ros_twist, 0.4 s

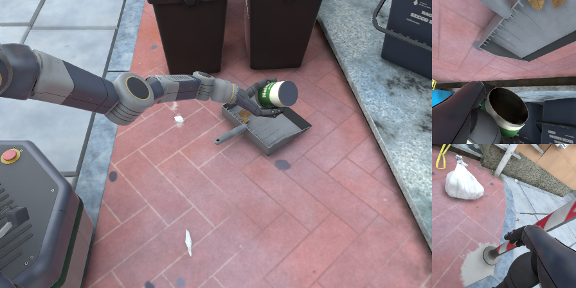R 359 40 310, 0 0 -100, 100 0 0, 96, tips 15 -12 123, 21 106 124, 4 106 125, -13 107 122, -28 104 102. L 235 867 212, 38 91 17, -56 8 82, 58, tips 16 -9 124, 21 -81 125, 4 -83 125, -12 -85 122, -27 -88 109. Camera 716 152 1040, -45 43 -79, 70 71 -1

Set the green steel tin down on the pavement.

right_twist: {linear: {x: 0.000, y: 0.000, z: 0.000}, angular: {x: 0.00, y: 0.00, z: 0.00}}
right_gripper: {position: 0.096}
right_thumb: {thumb_x: 0.000, thumb_y: 0.000, thumb_z: 0.000}
right_index: {index_x: 0.000, index_y: 0.000, index_z: 0.000}
right_middle: {middle_x: 0.000, middle_y: 0.000, middle_z: 0.000}
right_ring: {ring_x: 0.000, ring_y: 0.000, ring_z: 0.000}
right_little: {little_x: 0.000, little_y: 0.000, little_z: 0.000}
left_twist: {linear: {x: 0.017, y: -0.005, z: 0.019}, angular: {x: 0.14, y: 0.20, z: -0.15}}
left_gripper: {position: 0.043}
left_thumb: {thumb_x: 0.000, thumb_y: 0.000, thumb_z: 0.000}
left_index: {index_x: 0.000, index_y: 0.000, index_z: 0.000}
left_middle: {middle_x: 0.000, middle_y: 0.000, middle_z: 0.000}
left_ring: {ring_x: 0.000, ring_y: 0.000, ring_z: 0.000}
left_little: {little_x: 0.000, little_y: 0.000, little_z: 0.000}
